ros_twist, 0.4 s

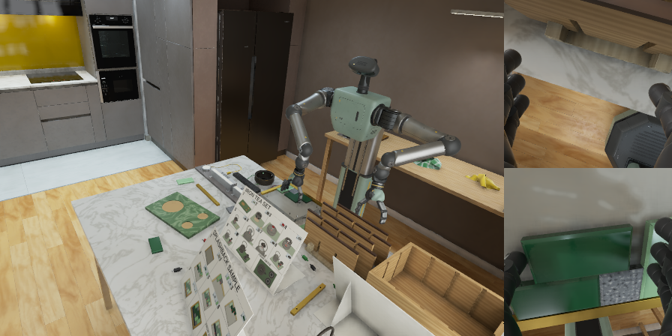R 529 6 50, 3 -14 -99, 1 -99 14, 114, tips 0 -67 145, 23 65 146, 0 65 147, -23 65 146. L 436 465 143, 36 22 -90, 23 -96 -15, 114, tips 0 66 145, 23 -65 146, 0 -65 147, -23 -64 147. Base. Camera 1741 1121 1080, -55 -69 -47, -80 59 7

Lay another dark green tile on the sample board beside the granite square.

right_twist: {linear: {x: -0.004, y: -0.048, z: -0.001}, angular: {x: 0.00, y: 0.00, z: -0.01}}
right_gripper: {position: 0.113}
right_thumb: {thumb_x: 0.000, thumb_y: 0.000, thumb_z: 0.000}
right_index: {index_x: 0.000, index_y: 0.000, index_z: 0.000}
right_middle: {middle_x: 0.000, middle_y: 0.000, middle_z: 0.000}
right_ring: {ring_x: 0.000, ring_y: 0.000, ring_z: 0.000}
left_twist: {linear: {x: 0.000, y: -0.003, z: 0.001}, angular: {x: 0.00, y: 0.00, z: 0.00}}
left_gripper: {position: 0.114}
left_thumb: {thumb_x: 0.000, thumb_y: 0.000, thumb_z: 0.000}
left_index: {index_x: 0.000, index_y: 0.000, index_z: 0.000}
left_middle: {middle_x: 0.000, middle_y: 0.000, middle_z: 0.000}
left_ring: {ring_x: 0.000, ring_y: 0.000, ring_z: 0.000}
cmd_vel: {linear: {x: 0.000, y: 0.000}, angular: {z: 0.000}}
